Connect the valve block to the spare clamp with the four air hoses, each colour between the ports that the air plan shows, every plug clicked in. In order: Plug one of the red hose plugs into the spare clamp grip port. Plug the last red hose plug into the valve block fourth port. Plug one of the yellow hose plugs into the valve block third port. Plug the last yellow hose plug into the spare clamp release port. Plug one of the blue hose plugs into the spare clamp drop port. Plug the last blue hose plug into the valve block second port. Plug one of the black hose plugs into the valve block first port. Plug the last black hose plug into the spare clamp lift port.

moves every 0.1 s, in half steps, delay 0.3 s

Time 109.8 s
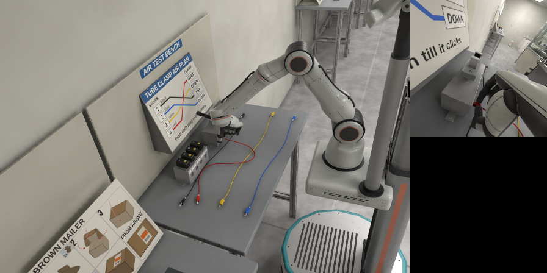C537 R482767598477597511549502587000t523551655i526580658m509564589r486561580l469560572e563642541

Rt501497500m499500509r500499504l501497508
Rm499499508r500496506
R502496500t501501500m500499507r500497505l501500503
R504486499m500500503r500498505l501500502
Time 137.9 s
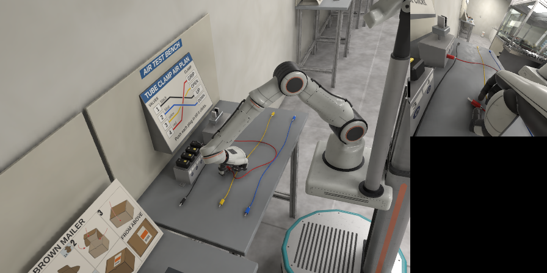C537 R487777548488597519577497564009t524544654i525589656m509561604r486558593l470556584e551650522

Ri500500501
hold
R502500502
R502502502t500500501
R502498502i500500499
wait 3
Rt500499500
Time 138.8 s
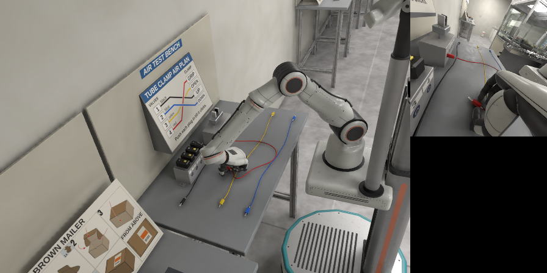C537 R487778548487597519577497564009t524545655i525589656m509561605r486558593l469556585e551651522

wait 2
Rt500504500i500495500
hold
Rt500504500
Rt500503500i501495500
Ri501495500
Rt500503500i501495500
Rt500499500i500499500
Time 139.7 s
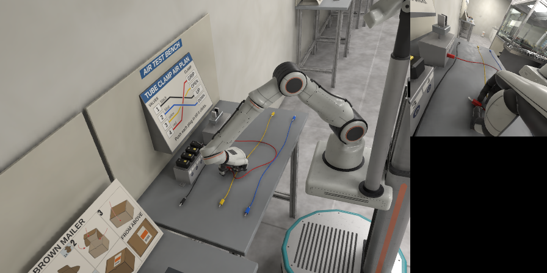C537 R487778548487597519577497564003t524548654i525585656m509561605r486558593l469556585e551651522

Rt500501499i500498499m500500499r500500499l501500499
Rt500502498i500497498m500500496r500500496l501500496
R502500500t500504498i500496498m500500495
R502500500m500500495r500500496l501500496
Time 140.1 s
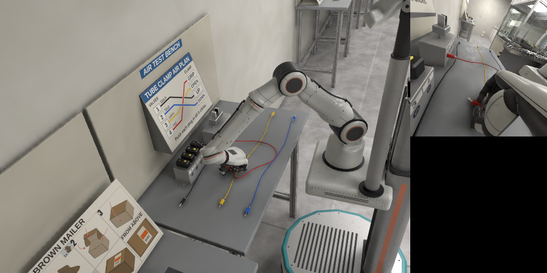C537 R487778548487597519577497564000t524550655i526581657m509561605r486558593l469556585e551651522

R502500502m500500496r500501496l500501497
Rm500500496l500501497
Rm500501497r500501497
hold
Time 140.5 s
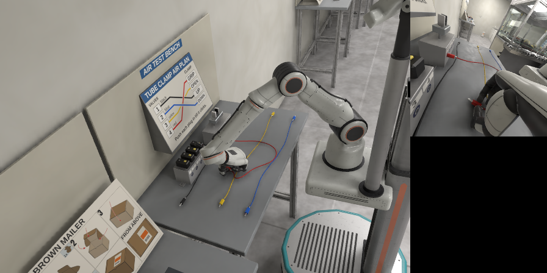C537 R487778548487597519577497564000t524550654i526580656m509562600r486557589l470556581e551651522

hold
hold
R504486501
R504472501m500500501r499500501
R501456504498494500500t501503500m500500502l500500501
